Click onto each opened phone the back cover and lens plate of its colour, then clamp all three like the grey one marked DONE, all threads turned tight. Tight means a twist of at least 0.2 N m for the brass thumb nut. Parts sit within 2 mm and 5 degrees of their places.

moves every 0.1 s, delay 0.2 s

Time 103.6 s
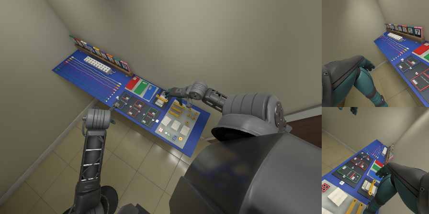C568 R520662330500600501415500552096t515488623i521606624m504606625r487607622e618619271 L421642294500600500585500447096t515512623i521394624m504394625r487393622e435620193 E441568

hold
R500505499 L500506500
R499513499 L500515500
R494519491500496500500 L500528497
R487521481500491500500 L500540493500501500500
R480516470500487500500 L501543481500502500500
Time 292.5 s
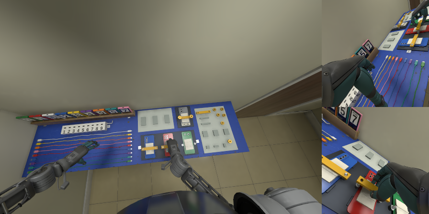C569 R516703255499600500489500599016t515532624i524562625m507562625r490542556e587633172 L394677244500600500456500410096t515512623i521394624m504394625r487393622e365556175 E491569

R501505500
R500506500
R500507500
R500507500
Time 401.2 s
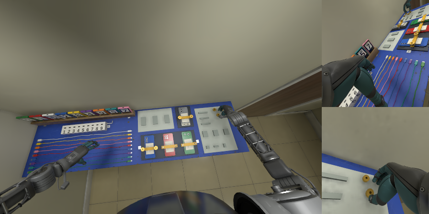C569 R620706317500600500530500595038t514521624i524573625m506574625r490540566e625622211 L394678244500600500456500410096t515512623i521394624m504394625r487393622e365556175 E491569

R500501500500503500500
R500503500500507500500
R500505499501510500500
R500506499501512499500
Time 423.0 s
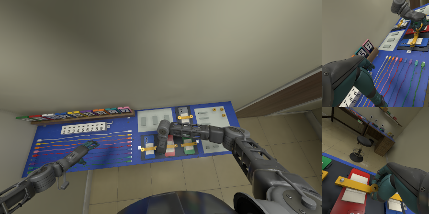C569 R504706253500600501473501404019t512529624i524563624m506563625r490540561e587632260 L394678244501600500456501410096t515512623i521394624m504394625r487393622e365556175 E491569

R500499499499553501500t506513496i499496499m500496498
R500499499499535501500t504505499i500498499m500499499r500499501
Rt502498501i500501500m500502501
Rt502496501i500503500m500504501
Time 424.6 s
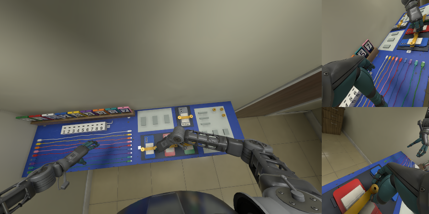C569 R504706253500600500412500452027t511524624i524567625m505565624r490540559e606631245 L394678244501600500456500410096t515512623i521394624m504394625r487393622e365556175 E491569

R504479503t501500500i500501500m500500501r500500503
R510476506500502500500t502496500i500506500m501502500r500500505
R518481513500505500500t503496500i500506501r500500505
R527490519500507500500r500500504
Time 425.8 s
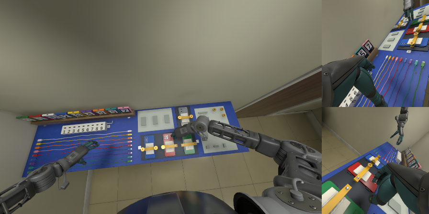C569 R534695274499600500403499477038t515520624i524573626m506574625r490540566e628612242 L394678244501600500456500410096t515512623i521394624m504394625r487393622e365556175 E491569

R546500532500511500500
R546501532500512500500
R546501531500512500500
R546501532500512500500
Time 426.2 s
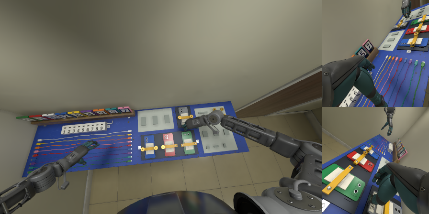C569 R554695287499600500400499494038t515520624i524573626m506574625r490540566e635603239 L394678244501600500456500410096t515512623i521394624m504394625r487393622e365556175 E491569

R546501531500511500500
R546501531500511499500
R545500531500512499500
R546500532500512500500
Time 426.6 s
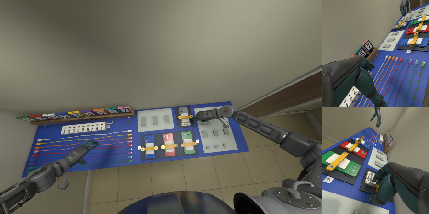C569 R573695301499600500401499511038t515520624i524573626m506574625r490540566e637598238 L394678244501600500456500410096t515512623i521394624m504394625r487393622e365556175 E491569

R546500532500512500500
R545501531500511499500e497502507
R544501531500511499500
R543504529501511500500
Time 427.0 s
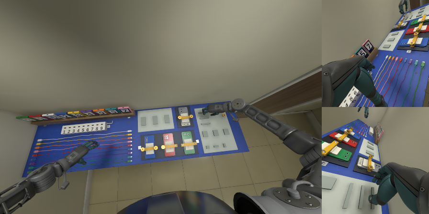C569 R593695314499600500404499528038t515520624i524573626m506574625r490540566e637599238 L394678244501600500456500410096t515512623i521394624m504394625r487393622e365556175 E491569

R534515523501509500500
R524527516500506499500
R512528510500503499500
R505521504
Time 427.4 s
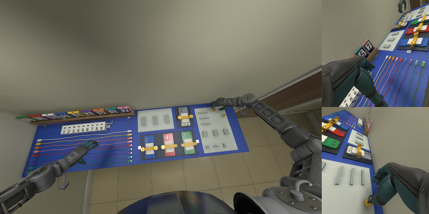C569 R610697325499600500410499543038t515520624i524573626m506574625r490540566e633603243 L394677244501600500456500410096t515512623i521394624m504394625r487393622e365556175 E491569

R502511501500501499500
R501504500
hold
hold
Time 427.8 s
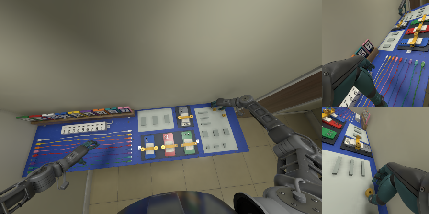C569 R614706328499600500411500545038t515520624i524573626m506574625r490540566e627610246 L394677244500600500456500410096t515512623i521394624m504394625r487393622e365556175 E491569

R500505499500499500500
R500510499501498500500
R499513499501498500500
R500513500
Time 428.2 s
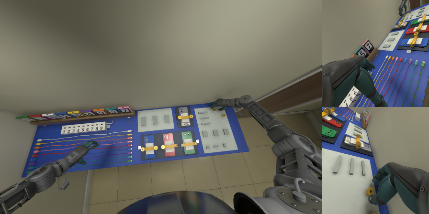C569 R614708328500600500411500545038t515520624i524573626m506574625r490540566e627610247 L394677244501600500456500410096t515512623i521394624m504394625r487393622e365556175 E491569

R500511500
R500508500
R500505500
hold
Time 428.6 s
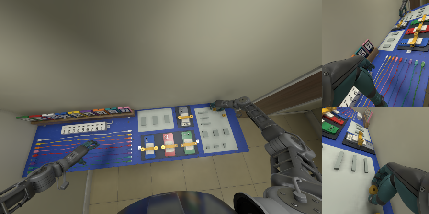C569 R614713328500600501410499544038t515520624i524573626m506574625r490540566e623614248 L394677244500600500456500410096t515512623i521394624m504394625r487393622e365556175 E491569

hold
Rt500505500i500494500m500496500
hold
Rt500505500i500494499m500496500
Rt500504500i500494499m500496500
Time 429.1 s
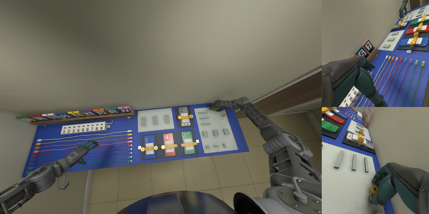C569 R614713328500600501410499544037t515521624i524572626m506573625r490540566e622615249 L394677244500600500456500410096t515512623i521394624m504394625r487393622e365556175 E491569

Rt500504500i500495500m500496500
Rt500504500m500496500
Rt500499500i500501500m500496500
Rm500496500
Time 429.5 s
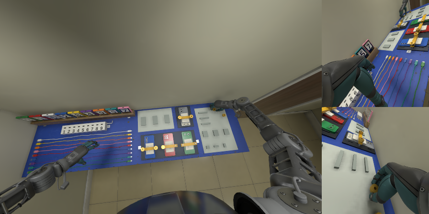C569 R614713328500600501410500544025t515526624i524564625m506567625r490540566e622615249 L394677244500600500456500410096t515512623i521394624m504394625r487393622e365556175 E491569

Rm500496500
Rt501505500i499497500m500499500
Rt501511498i499495499m500499499r500501498
Rt501516496i499493498m500497498r500500497
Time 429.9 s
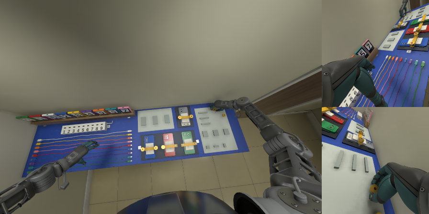C569 R614713328500600501410500544024t515525624i524565625m506563625r490540566e622615249 L394677244500600500456500410096t515512623i521394624m504394625r487393622e365556175 E491569

Rt501513496m500495497
Rt500508498i499495499m500495498r500500497
Rr500500497
hold
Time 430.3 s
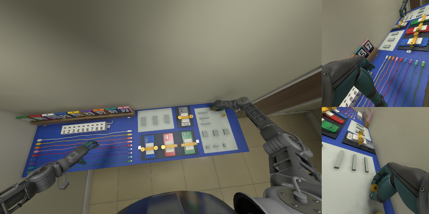C569 R614713328500600501410500544020t515529624i524563625m507565625r490540563e622615249 L394677244500600500456500410096t515512623i521394624m504394625r487393622e365556175 E491569

Rr500501497
R500499500
R500494500500499500500
R500487500t501509498r500501498
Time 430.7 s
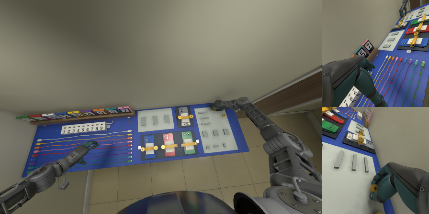C569 R614713328500600501410500544021t515528624i524563625m507564625r490540560e622615249 L394677244500600500456500410096t515512623i521394624m504394625r487393622e365556175 E491569

R500477499
R497470497500499500500
R491465492500495500500r500501498e523473489
R484465487500491501500
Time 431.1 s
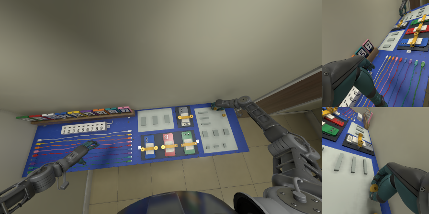C569 R613708328500600501410500543021t515528624i524563625m507564625r490542557e626611247 L394677244500600500456500410096t515512623i521394624m504394625r487393622e365556175 E491569

R476476480499487501500t501510498i499495499r500501499
R468490474499483501500t501511497i499494498m499495498
R463499471500481500500t501513497i499493498m499494498
R463500470500481500500
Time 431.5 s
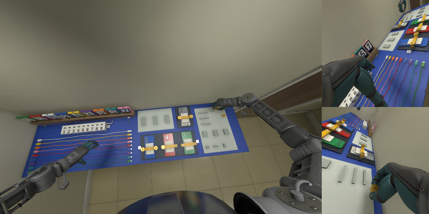C569 R607695322500600501405500532021t515528624i523563625m507564625r490543556e634601242 L394678244501600500456500410096t515512623i521394624m504394625r487393622e365556175 E491569

R463500470500481500500t501509498i500496499m500496499
R463500470499480501500
R462500470500480501500
R462499471500480500500e498501503
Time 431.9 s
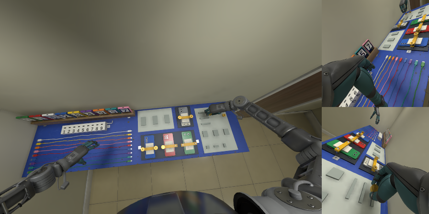C569 R592695310500600501400500505020t515528624i524562625m506564625r490543556e636599240 L394677244501600500456500410096t515512623i521394624m504394625r487393622e365556175 E491569

R463500470500481500500
R463500471500481500500
R463500470499480500500
R463499471499480501500
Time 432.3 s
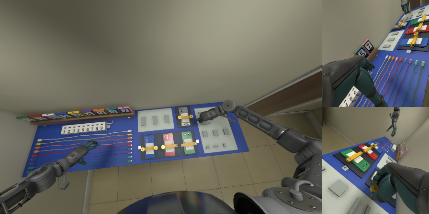C569 R576695298500600501403500476020t515528624i524562625m506564625r490543556e635601241 L394678244500600500456500410096t515512623i521394624m504394625r487393622e365556175 E491569

R463499470499481501500
R463500470500481500500
R462500470500481500500
R462500470500481500500
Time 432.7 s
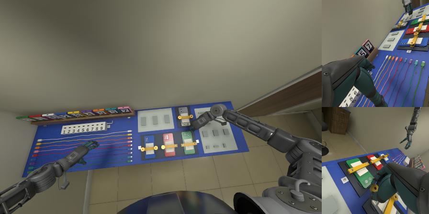C569 R560695285500600500414500449020t515528624i524562625m506564625r490543556e632606242 L394678244500600500456500410096t515512623i521394624m504394625r487393622e365556175 E491569

R463499470500480500500
R463499471500480500500
R463499471499481500500e477519513
R464500470499481500500
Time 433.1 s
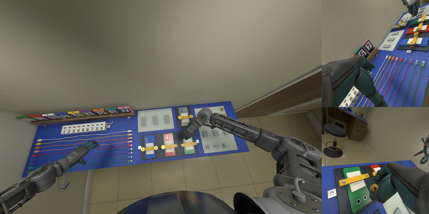C569 R544695272500600501432501427020t515528624i524562625m506564625r490543556e625613246 L394678244500600500456500410096t515512623i521394624m504394625r487393622e365556175 E491569

R467504473500482500500
R471508477500485500500
R480512484500490500500
R489514491500494500500
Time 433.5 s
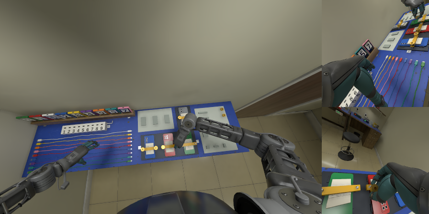C569 R529696260500600500454500411020t515528624i524562625m506564625r490543556e615622251 L394678244500600500456500410096t515512623i521394624m504394625r487393622e365556175 E491569

R496510496
hold
hold
hold
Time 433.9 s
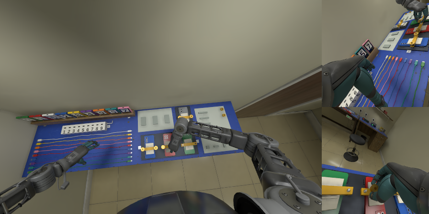C569 R523701256500600500464500407020t515528624i524562625m506564625r490543556e608626252 L394678244500600500456500410096t515512623i521394624m504394625r487393622e365556175 E491569

R506502500t500510497i498494498m500494498
R511504500t501511497
R512506500t501512497i499493498
R509507500
